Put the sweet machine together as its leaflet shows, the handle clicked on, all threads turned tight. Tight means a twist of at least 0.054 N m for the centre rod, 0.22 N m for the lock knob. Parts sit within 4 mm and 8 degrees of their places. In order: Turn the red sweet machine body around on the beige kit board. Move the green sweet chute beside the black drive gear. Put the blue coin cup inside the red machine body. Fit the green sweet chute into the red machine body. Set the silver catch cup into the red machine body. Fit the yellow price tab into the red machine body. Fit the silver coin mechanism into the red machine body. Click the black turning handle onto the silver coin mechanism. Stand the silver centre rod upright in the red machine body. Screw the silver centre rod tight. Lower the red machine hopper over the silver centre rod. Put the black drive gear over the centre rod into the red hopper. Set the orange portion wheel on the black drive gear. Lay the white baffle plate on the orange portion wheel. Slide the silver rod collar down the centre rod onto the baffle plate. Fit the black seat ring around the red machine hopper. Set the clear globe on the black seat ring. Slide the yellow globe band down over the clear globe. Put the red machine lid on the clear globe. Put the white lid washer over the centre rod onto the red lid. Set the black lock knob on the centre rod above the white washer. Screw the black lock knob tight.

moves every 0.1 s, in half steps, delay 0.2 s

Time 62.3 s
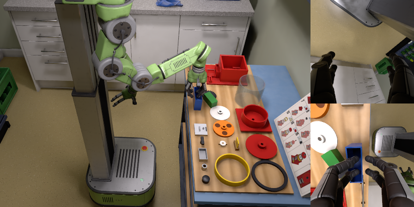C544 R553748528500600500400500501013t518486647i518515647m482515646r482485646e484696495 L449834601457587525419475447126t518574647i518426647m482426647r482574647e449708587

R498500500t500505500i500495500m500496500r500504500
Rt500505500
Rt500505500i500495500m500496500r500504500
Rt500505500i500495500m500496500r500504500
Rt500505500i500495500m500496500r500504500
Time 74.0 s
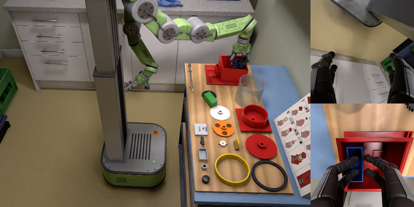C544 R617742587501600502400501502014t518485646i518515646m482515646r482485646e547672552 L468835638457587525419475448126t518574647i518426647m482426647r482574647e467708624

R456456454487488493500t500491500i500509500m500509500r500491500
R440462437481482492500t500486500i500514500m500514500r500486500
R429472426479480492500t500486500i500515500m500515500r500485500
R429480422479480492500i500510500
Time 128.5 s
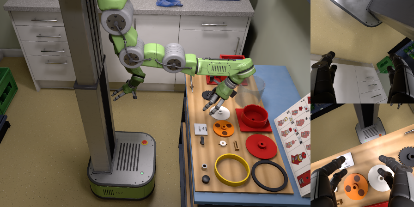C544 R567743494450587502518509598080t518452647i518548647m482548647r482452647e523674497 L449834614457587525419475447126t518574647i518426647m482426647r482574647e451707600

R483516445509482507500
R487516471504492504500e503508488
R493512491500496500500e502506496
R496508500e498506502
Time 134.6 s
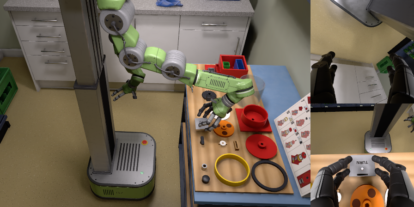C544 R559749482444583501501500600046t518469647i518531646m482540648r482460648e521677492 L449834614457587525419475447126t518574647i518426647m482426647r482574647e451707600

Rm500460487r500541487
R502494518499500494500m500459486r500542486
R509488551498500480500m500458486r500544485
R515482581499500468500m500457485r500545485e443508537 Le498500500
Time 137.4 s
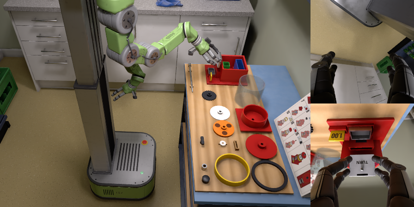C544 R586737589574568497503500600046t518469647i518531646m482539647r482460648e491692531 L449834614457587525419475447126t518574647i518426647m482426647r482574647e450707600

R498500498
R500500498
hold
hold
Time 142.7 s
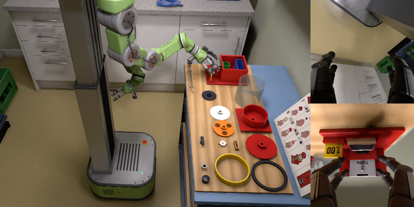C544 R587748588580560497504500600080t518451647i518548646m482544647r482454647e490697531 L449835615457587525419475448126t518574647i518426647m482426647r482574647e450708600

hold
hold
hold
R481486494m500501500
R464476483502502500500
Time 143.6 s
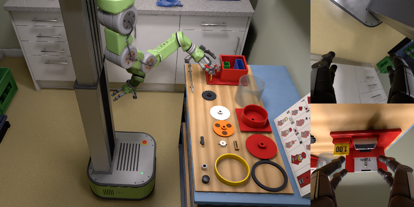C544 R580744582578562497508495600080t518451647i518548646m482548647r482452647e483699521 L449835615457587525419475447126t518574647i518426647m482426647r482574647e450708600

R481498383530530523500t500510500i500488500m500488500r500512500
R481498383528532524500t500511500i500488500m500488500r500512500
R482496385526534524500t500512500i500488500m500488500r500512500
R479496383526534526500t500512500i500488500m500488500r500512500
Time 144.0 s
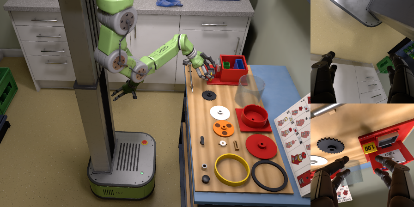C544 R575743557565576498532475591054t518465647i518534646m482535647r482465647e476699508 L449834614457587525419475447126t518574647i518426647m482426647r482574647e450708600

R479496383524536526500t500509500i500492500m500492500
R482498385522536524500t500510497i500485496m500485496r500515496
R482498385520536524500t500502500i500499500m500498500r500502500
R481498383518538524500t500504499i500495499m500494499r500505499
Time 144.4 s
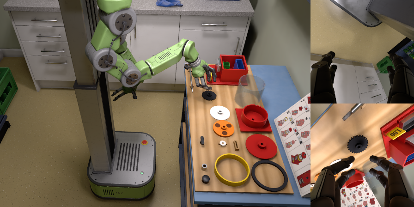C544 R571742536551586499555468577031t518477647i518524646m482524647r482476647e470697502 L449834614457587525419475447126t518574647i518426647m482426647r482574647e450708600

R482496385516540525500t500515494i500481492m500480492r500520492
R482498385514540525500t500501501i500500501m500501501r500500501
R482498385512540525500m500505502
R482498385510540525500t500491504r500488505
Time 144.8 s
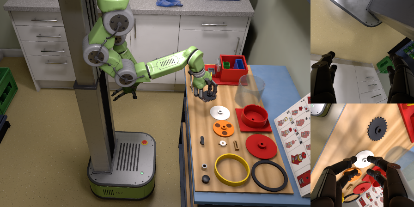C544 R566742508533594500581472551004t518489643i518509642m482508642r482492642e470694501 L449834614457587525419475447126t518574647i518426647m482426647r482574647e450708600

R482498385508540525500i500506502
R482498385506540526500
R482498387504540526500r500499500
R482500391504540526500
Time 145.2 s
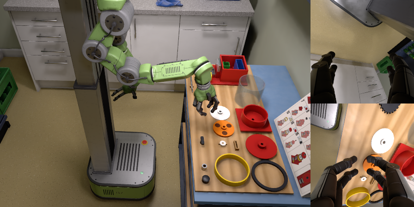C544 R562742484515599500596485524023t518480647i518519646m482520646r482480647e477690498 L449834614457587525419475447126t518574647i518426647m482426647r482574647e450708600

R484506407502530520500
R488512431499518512500
R493514465499508506500
R497512490498504502500
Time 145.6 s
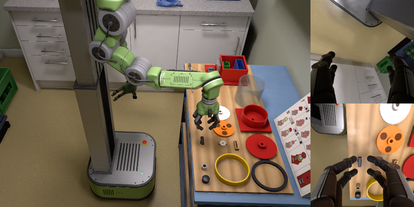C544 R558743465501600501600499502024t518480647i518520647m482520647r482480647e486687492 L449834614457587525419475447126t518574647i518426647m482426647r482574647e450708600

R498508500
R498506502
R498506502
hold
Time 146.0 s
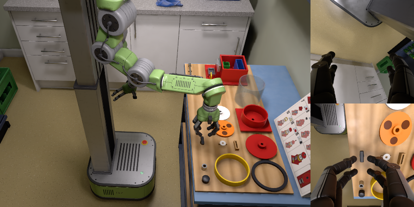C544 R558745463500600500600500500024t518480647i518520647m482520647r482480647e487687492 L449834614457587525419475447126t518574647i518426647m482426647r482574647e450708600

R500504500
hold
hold
hold
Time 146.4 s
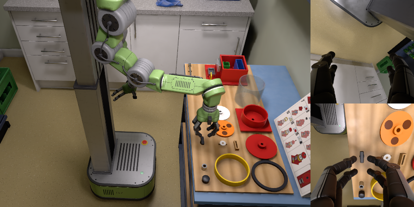C544 R558746463500600500600500500024t518480647i518520647m482520647r482480647e487688492 L449834614457587525419475447126t518574647i518426647m482426647r482574647e450708600

hold
R498500500
R498504500
R498522500
R498540498
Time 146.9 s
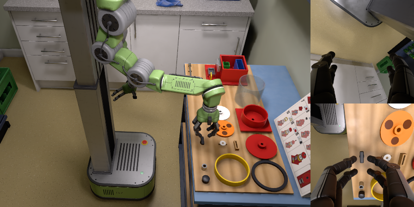C544 R558747463500600500600500500024t518480647i518520647m482520647r482480647e487688492 L449834614457587525419475447126t518574647i518426647m482426647r482574647e450708600

R498550498
R498550498
R498544500
R498532500
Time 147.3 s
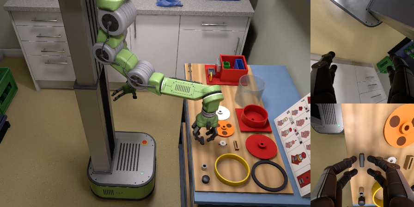C544 R558758463500600500600500500024t518480647i518520647m482520647r482480647e487691492 L449834614457587525419475447126t518574647i518426647m482426647r482574647e450708600

R498514500
R498504500
hold
Rt500503500i500497500m500497500r500503500
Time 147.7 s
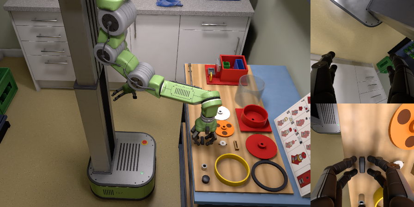C544 R558761463500600500600500500024t518480647i518520647m482520647r482480647e487693492 L449834614457587525419475447126t518574647i518426647m482426647r482574647e450708600

Rt500506500i500495500m500495500r500505500
Rr500505500
Rt500506500i500495500m500495500r500505500
Rt500506500i500495500m500495500r500505500
Rt500506500i500495500m500495500r500505500
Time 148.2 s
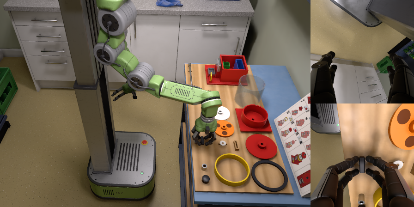C544 R558761463500600500600500500012t518487647i518515647m482515647r482485647e487693492 L449834614457587525419475447126t518574647i518426647m482426647r482574647e450708600

Rt500502499i500498499m500499499r500502499
Rt500515492i500478489m500479489r500521489
Rt500528483i500461474m500462475r500538475
Rt500536474i500451461m500452462r500547462
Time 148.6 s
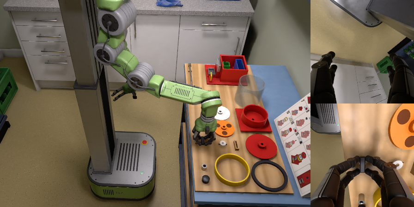C544 R558761463500600500600500500009t518488647i518514647m482513646r482487646e487693492 L449834614457587525419475447126t518574647i518426647m482426647r482574647e450708600

Rt500535475i500452462m500453463r500546463
Rt500534476m500454464r500545464
Rr500545465
hold
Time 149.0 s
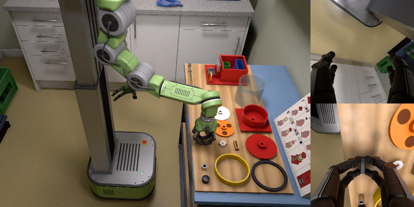C544 R558761463500600500600500500007t518490646i518513646m482512645r482489645e487693492 L449834614457587525419475447126t518574647i518426647m482426647r482574647e450708600

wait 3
R498498504
hold
hold
R500500500
hold
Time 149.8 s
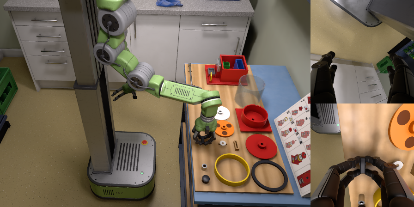C544 R558761463500600500600500500007t518490646i518513646m482512645r482489645e487693492 L449834614457587525419475447126t518574647i518426647m482426647r482574647e450708600

R500498500
R498490500e498504500
R498480500e498502500
R498464500
R501448508500502498500
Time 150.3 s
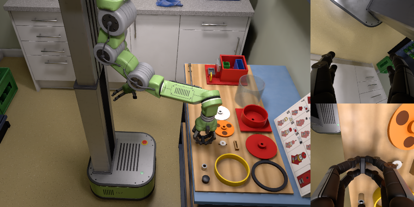C544 R558758463500600500600500500007t518490646i518513646m482512645r482489645e487693492 L449834614457587525419475447126t518574647i518426647m482426647r482574647e449708600

R503448538499502488500
R506456572498500478500
R507470598499500468500
R508480606499500464500
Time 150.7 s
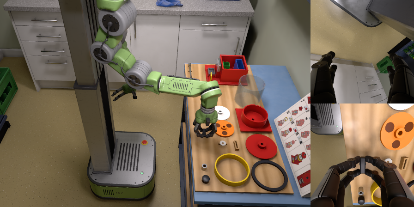C544 R559749470508600499600492500007t518490646i518513646m482512645r482489645e481691495 L449834614457587525419475447126t518574647i518426647m482426647r482574647e449708600

R508484610499500462500e416526524 Le502500500
R510486610501500462500e421528513
R510488608500500460500e426518501 Le506496499
R510488606500500460500e435510490
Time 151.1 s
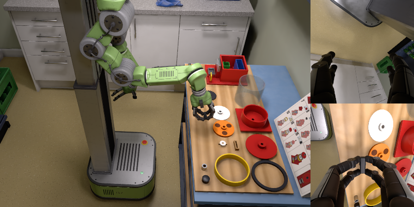C544 R562745493535594498594465500007t518490645i518513646m482512645r482489645e464696500 L449835614457587525419475447126t518574647i518426647m482426647r482574647e449708600

R510488608500498460500e450510478 Le506500499
R510490610501498462500
R512490607499500462500
R512492607498500460500
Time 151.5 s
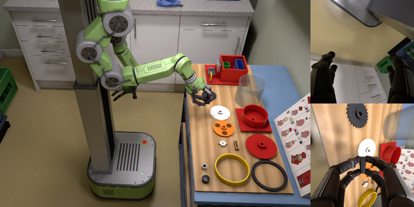C544 R564742516559580497580441500007t518490645i518513646m482512645r482489645e453698497 L449834614457587525419475447126t518574647i518426647m482426647r482574647e450708600

R514494609500500460500
R512496609500498460500
R512496609499498462500
R512498609499498462500
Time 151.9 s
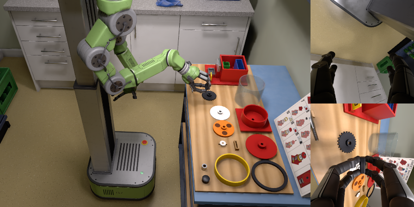C544 R567740539580560496560420501007t518490645i518513646m482512645r482489645e457702493 L449834614457587525419475447126t518574647i518426647m482426647r482574647e450708600

R514498609500500460500
R514502607500500460500
R512504607501500462500
R512508607499498462500
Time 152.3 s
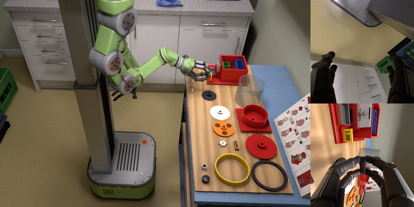C544 R571739565595532496532405501007t518490645i518513646m482512645r482489645e468706502 L449834614457587525419475447126t518574647i518426647m482426647r482574647e450708600

R514514605499498462500
R515524597499498464500
R516532567501498472500
R519534534502498482500e544468582
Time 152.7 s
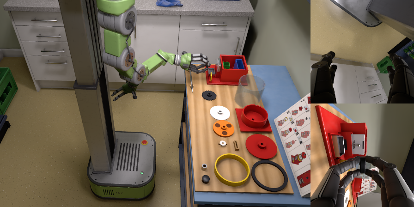C544 R573743586600505496505400503007t518490645i518513646m482512645r482489645e478707524 L449834615457587525419475448126t518574647i518426647m482426647r482574647e450708600

R517524511e531474549
R514508501e516488519
R510502495e506498501
R508498495500500500500e504498502
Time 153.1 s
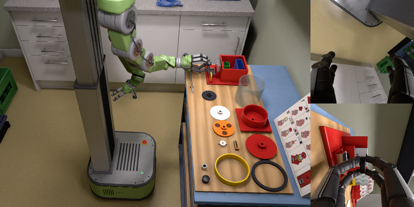C544 R577747589600500496500400502007t518490645i518513646m482512645r482489645e485702536 L449835615457587525419475447126t518574647i518426647m482426647r482574647e450707600

R506498497e504498502
R506498499e502498502
Re502498500
R502500498
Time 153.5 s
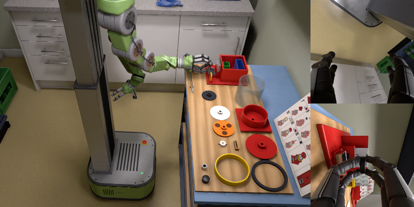C544 R578747589600500496500400502007t518490645i518513646m482512645r482489645e486702536 L449835615457587525419475448126t518574647i518426647m482426647r482574647e450707600

hold
hold
R500500498t500533477i500452461r500544466
hold
hold
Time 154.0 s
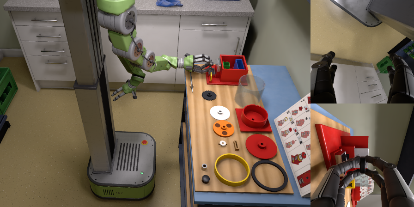C544 R579747589600500496500400502007t518490646i518513646m482512645r482489645e486701536 L449835615457587525419475447126t518574647i518426647m482426647r482574647e450707600

hold
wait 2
R498498496
hold
R500498496
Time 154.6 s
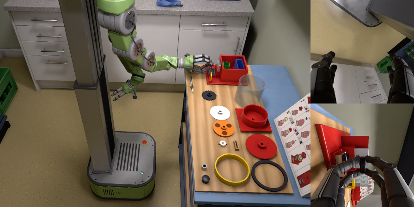C544 R579747589600500496500400502007t518490646i518513646m482512645r482489645e486701536 L449835615457587525419475447126t518574647i518426647m482426647r482574647e450707600

hold
hold
R510498497500500498500
R522498496498502496500
R526498496498502496500
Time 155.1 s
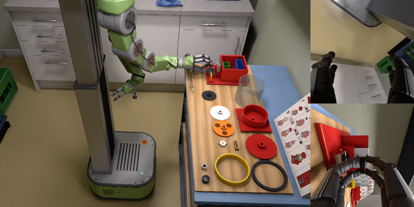C544 R579747588600500497500400502007t518490646i518513646m482512645r482489645e486701536 L449835615457587525419475447126t518574647i518426647m482426647r482574647e450707600

R524498498
R514500497
hold
hold
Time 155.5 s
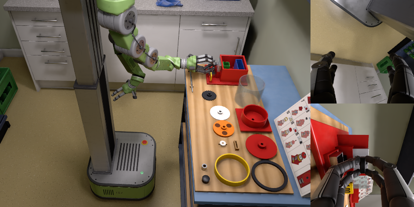C544 R584746588600497496497400504007t518490645i518513646m482512645r482489645e491699540 L449835615457587525419475447126t518574647i518426647m482426647r482574647e450707600

hold
hold
R506498497
R514498497
R518498496
